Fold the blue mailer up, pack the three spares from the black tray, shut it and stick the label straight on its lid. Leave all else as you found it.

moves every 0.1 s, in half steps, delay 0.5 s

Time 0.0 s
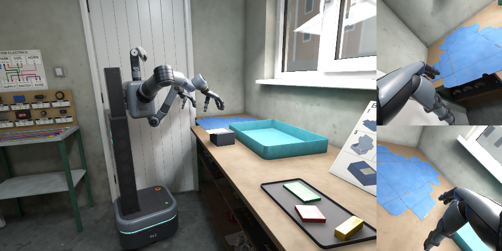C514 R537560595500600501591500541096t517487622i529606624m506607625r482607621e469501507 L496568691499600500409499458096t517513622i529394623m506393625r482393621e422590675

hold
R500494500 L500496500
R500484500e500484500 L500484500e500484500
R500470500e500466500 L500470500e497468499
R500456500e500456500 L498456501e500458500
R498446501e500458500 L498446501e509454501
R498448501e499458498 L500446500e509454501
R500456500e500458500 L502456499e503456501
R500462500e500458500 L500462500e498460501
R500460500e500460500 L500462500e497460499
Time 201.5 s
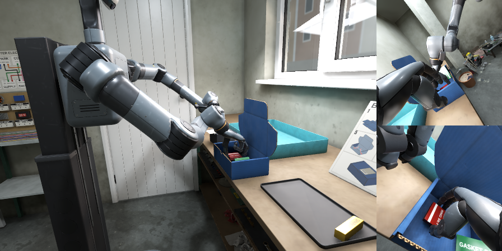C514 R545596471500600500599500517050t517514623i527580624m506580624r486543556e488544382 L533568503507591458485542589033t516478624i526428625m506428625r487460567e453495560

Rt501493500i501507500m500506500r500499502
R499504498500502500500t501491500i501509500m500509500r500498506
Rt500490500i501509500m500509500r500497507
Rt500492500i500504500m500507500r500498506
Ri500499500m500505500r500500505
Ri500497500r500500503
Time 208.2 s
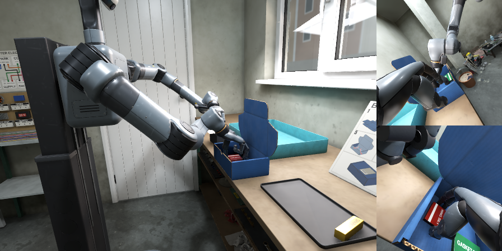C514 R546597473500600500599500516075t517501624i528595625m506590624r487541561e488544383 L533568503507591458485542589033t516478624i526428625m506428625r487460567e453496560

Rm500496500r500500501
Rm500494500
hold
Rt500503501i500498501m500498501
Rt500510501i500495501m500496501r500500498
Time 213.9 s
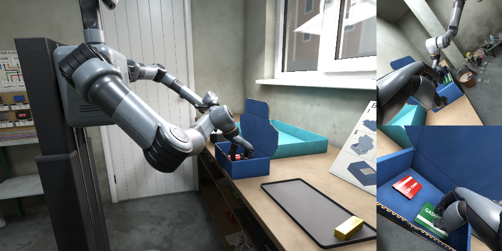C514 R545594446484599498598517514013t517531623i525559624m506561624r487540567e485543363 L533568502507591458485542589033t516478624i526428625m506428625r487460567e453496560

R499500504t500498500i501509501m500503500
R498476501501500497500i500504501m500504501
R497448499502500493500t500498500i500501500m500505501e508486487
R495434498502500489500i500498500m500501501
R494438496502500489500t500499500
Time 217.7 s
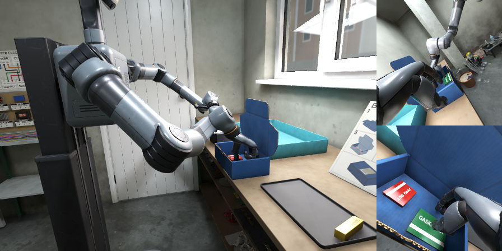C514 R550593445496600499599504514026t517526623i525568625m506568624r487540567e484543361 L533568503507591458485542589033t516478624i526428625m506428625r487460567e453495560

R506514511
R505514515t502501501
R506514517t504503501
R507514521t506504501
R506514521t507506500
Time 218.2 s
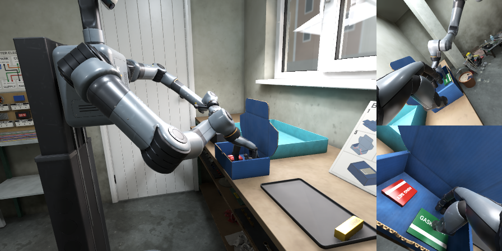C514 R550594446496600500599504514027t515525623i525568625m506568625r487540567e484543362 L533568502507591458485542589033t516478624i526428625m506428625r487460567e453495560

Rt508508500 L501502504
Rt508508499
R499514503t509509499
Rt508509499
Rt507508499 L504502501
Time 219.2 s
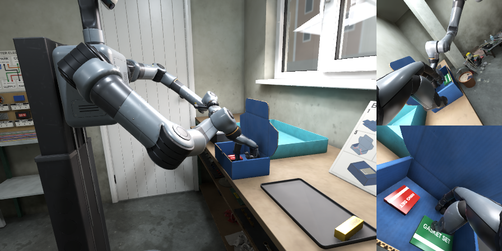C514 R552594450496600499599504515027t518525624i525568625m506568625r487540567e486543367 L532568503507591458485542589033t516478624i526428625m506428625r487460567e453495560

R497490499501488497500t496494500i500501500m500501500
R496496495500488500500t495489501i501506500m500507500
R497498497500488500500t496496500i500501500m500502500e505490485
R497500499500486500500t498492500i501506500m500506500
R497500497500486500500t499498500i500501500m500501500
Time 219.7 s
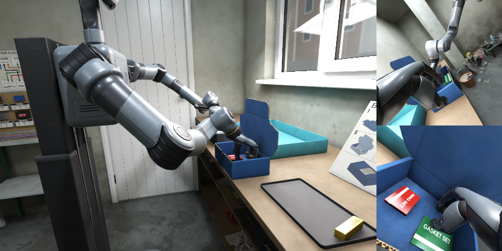C514 R552593451496600500599504516029t522527623i526572625m506572625r487540567e486543366 L533568503507591458484542589033t516478624i526428625m506428625r487460567e453496560

R497498497500486500500t500493500i501506500m500506500
R496498495500488500500t500498500i500501500m500502500
R497500497500488500500t500493500i501507500m500506500
R497500499500486500500t500498500i500502500m500501500 L500500500
R497500499501486502500t500493500i501507500m500506500
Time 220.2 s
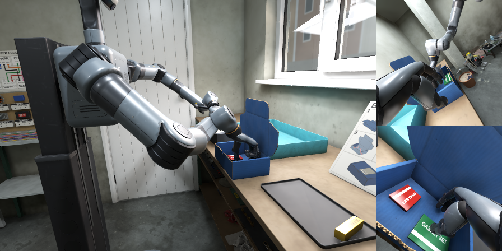C514 R552592450497600499596503527045t517517623i526578625m506578625r487540567e487541362 L533568503507591458485542589033t516478624i526428625m506428625r487460567e453496560

R497500497501486502500t500498500i500501500m500502500
R497498497500486500500t500493500i501507500m500507500
R497500497500488500500t500494500m500506500
R499508498t500495500m500505500
R499518498500498500500
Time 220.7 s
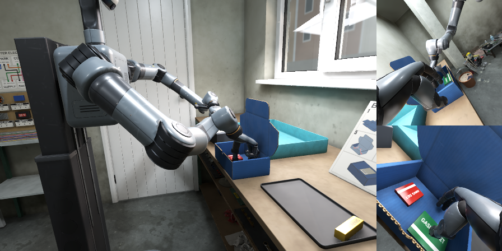C514 R551592449497600499592503540057t517510624i527584625m506583625r487540567e487539359 L533568502507591458485542589033t516478624i526428625m506428625r487460567e453496560

R498522501
R500520500
R500512500
R499512498
R501512504t501501500
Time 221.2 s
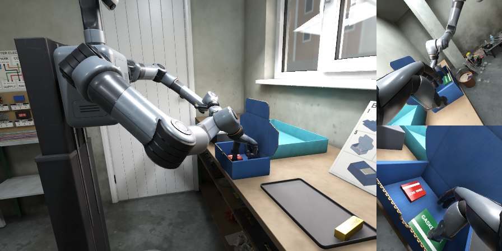C514 R550593448497600499588503547071t517503624i528590625m506591625r487540567e486539358 L533568502507591458485542589033t516478624i526428625m506428625r487460567e453496560

R505512509
R507510514t502503501
R508510516
R507510519t504505501
R507510519t504506501m500502500
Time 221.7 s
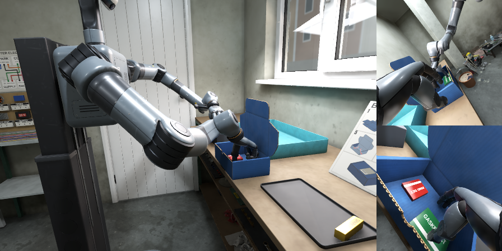C514 R550595449497600498588504547073t516501623i528590625m506591625r487540567e486539359 L533568502507591458485542589033t516478624i526428625m506428625r487460567e453496560

R505510513t505507501 L501500502
Rt505508501m500503500
Rm500503499
Rt505509501 L503502501
Rt506509501
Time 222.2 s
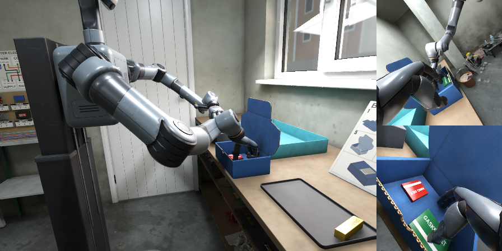C514 R552595453496600498588504548075t515499623i528590625m506590625r487540567e488539363 L533568502507591458485542589033t516478624i526428625m506428625r487460567e453496560

Rt506509501
Rt506510501
R500510500 L502502499
Lt500499500i500501500m500501500
R498510501t506510501 L510508475504502501500
R494510500 L522516443511504502500t500498500
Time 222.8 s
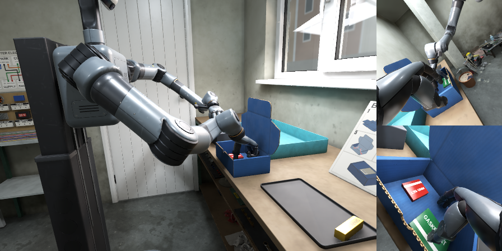C514 R552595454496600498588505548074t516500623i528590625m506591624r487540567e489539364 L533568503507591458485542589033t516478624i526428625m506428625r487460567e453496560

R491512499m500500501 L525526434511504502500t501495499i500502499m500502499
R489512498m500499500 L520532448509502501500t500499500i500501500m500501500
R486512497t503506500m500498500 L511540471506500500500t500497500i500501500m500501500
R485514499t503504500 L504544488t501486497i499507499m500506498r500500498
R487514500t502501500 L499548498t500497500i500502500m500503500r500501500
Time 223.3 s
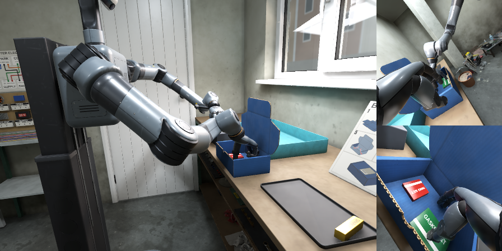C514 R552595454496600498588504548071t518504624i528590625m506593624r487540567e488539363 L534569497506592462486539591031t516477624i526429625m506429625r487460567e457496559

Rt503498500 L502548499t500496499i500502500m500502500r500500499
Rt503496500 L501534497t501488496i500506498m500506498r500500498
Rt503494500 L502514499t503476491i499512496m500512495r500500497
R495514504t502494500 Lt502480493i499510497m500510496r500500497
R493514511t502494500 Lt499510503i500495502m500495503r500500502
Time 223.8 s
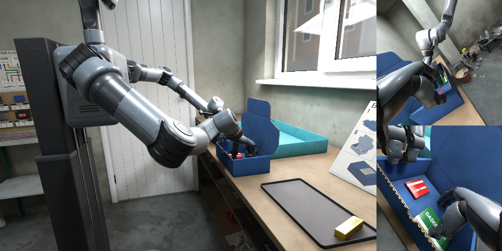C514 R549595453496600498588504548064t518511624i528590625m506591624r487540567e487540362 L537581489505594466486534593017t517468623i525434624m506434624r487460566e463502554

R493512515t502494500e501502510 Lt499513504i501494503m500494504r500500503
R493512515t502495501 Lt499514503i501493503m500493504
R495512517 Lt500508501i500498501m500498501
R495510517 Lt500500499
R496510512t503503501
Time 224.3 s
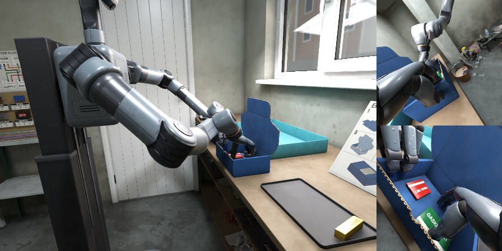C514 R549595455496600498588504548070t517504623i528590625m506591624r487540567e487540363 L537585489505594466486534593011t517465622i525438623m506438623r487460564e464505554

Lt500497499m500501499
Rt504506500 Lt500498500
R497506503t504507500 L501500502
Rt504508500
Rt504508501
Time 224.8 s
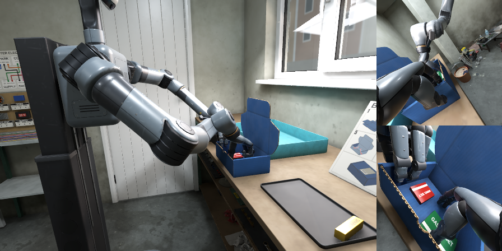C514 R548596458496600498588504548077t516497623i528590625m506591624r487540567e488540366 L537585489505594466486534593024t517474624i525434625m506434625r487460566e464505554

Rt504508501
hold
R501496502t503508501
R501484502t502507501m500499501 L500502500
R501480504502504495500t499503500m500499500
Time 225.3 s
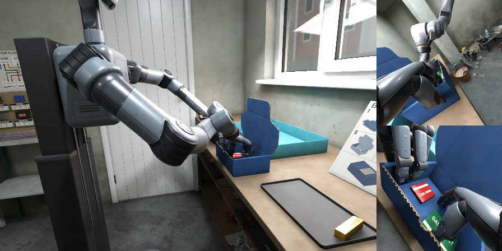C514 R548596458496600498588504548074t517500623i528590625m506591624r487540567e488540366 L537584489505594466486534593021t517472624i525434625m506435624r487460566e464505554

R502484506504508492500t498505500i500498500m500496500r500500499
R501490508504510492500t498499500i500501500m500499500 L499498498
R500492511504510492500t499504500i500495500m500495500
R500494513504510492500t499503500i500496500m500495500
R502494512503510490500i499491500r500500501
R501494510503508490500t500503500i500496500m500495500
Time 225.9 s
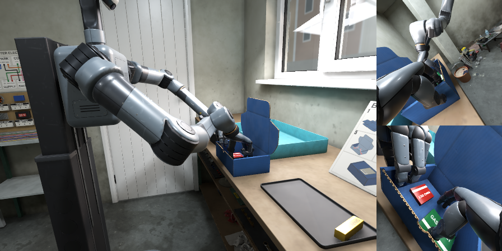C514 R548593459498600499589502546068t519506624i528590625m506590625r487540567e488541366 L537585489505594466486534593021t517472624i525434625m506435624r487460566e463505554

R499496509505508490500t500503500i500495500m500495500
R499498509505510490500t500503500i500496500m500495500
R499500509504510488500t500504500i500495500m500495500
R499502509502508489500i500495500m500495500
R499502509502508489500t500504500i499494500m500495500
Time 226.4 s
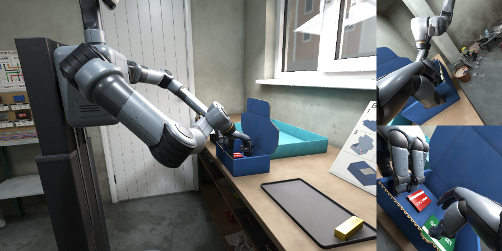C514 R549591462506600502593494537057t517511624i527584625m506584624r487540567e487543368 L537584489505594466486534593021t517472624i525434625m506435624r487460566e464505554

R499500509504508488500t500504500i499494500m500495500
R499502509504508488500t500504500i499494500m500495500
R499506509503506490500t500504500
R498512507502506493500t500505500
R499518504t500504499i500498499m500498499r500500499
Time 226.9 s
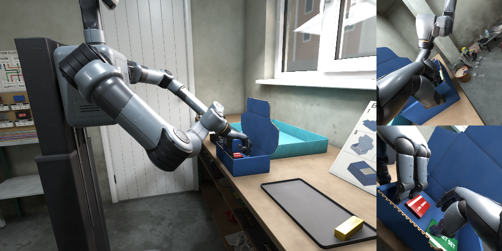C514 R549590465517598505594482529044t517516624i526576625m506575624r487540567e484546371 L537584489505594466486534593021t517472624i525434625m506435624r487460566e464505554

R500524500501500497500t500502500i500501500m500501500
R502518493t500501500i500501500m500501500
R503508486i500501500e502496487
R508502487
R514502493
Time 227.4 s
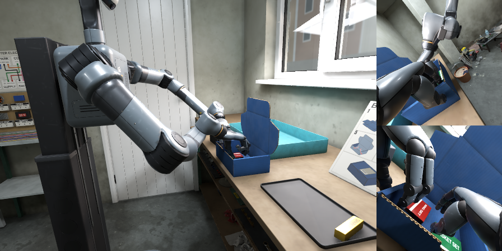C514 R549593467525597506594475523032t517522624i526570625m506570624r487540567e482549373 L537584489505594466486534593021t517472624i525434625m506435624r487460566e464505554

R518502498t499500500
R520502501
R520502501
R522500501
R520500501
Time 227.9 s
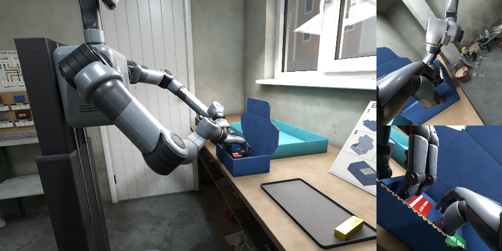C514 R550595465525597507594474523031t517523624i526571625m506571624r487540566e482549372 L537584489505594466486534593021t517472624i525434625m506435624r487460566e464505554

R518500504
R513500502
hold
R501498504t499499500
R498496511m500500501
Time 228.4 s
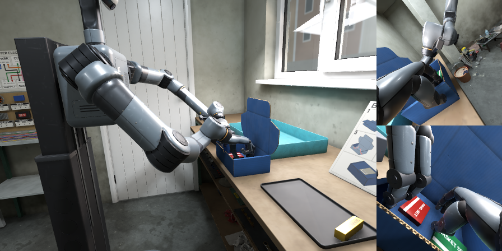C514 R556595465525597506594474523031t517523624i526571625m506571624r487540566e484547374 L537584489505594466486534593021t517472624i525434625m506435624r487460566e464505554

R494482513t500499500
R494466506t501500500
R496470501m500499500
R498486501
Rr500500501
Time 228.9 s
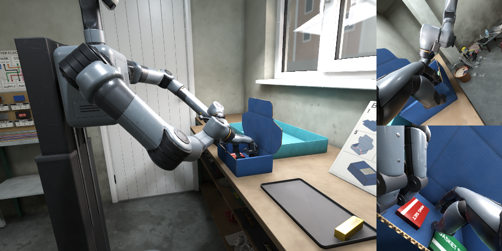C514 R558595466525597506594474523032t516523624i526571625m506571624r487540566e484547375 L537584489505594466486534593021t517472624i525434625m506435624r487460566e464505554

hold
Li500501499
R490498497e502496493 L509502501503500501500
R481496494500496500500 L521502505504498501500
R483498493 L530502506504498501500
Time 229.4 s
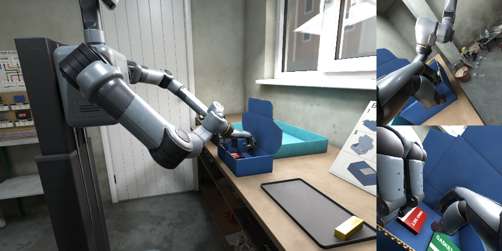C514 R557589467525597506594474523032t517523624i526571625m506570625r487540567e485547375 L537584489505594466486534593021t517472624i525434625m506435624r487460566e464505554

L530502506504498501500
L521500505
L510500503
hold
Lt500499500m500501500
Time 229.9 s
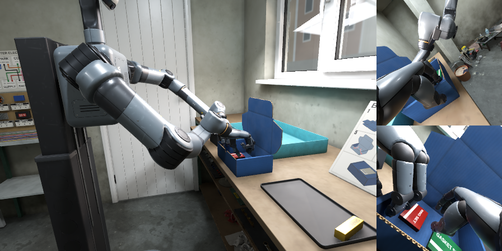C514 R554589467525597507593474525032t517523624i526571625m506570625r487540567e485546373 L542585490505595468485532594021t517472624i525435624m506435624r487460566e466505552

Lt500495500i500503500m500505500
hold
Lt500495500i500503500m500505500
Lt500495500i500503500m500505500
Lt500495500i500503500m500505500
Lt500495500i500504501m500499500
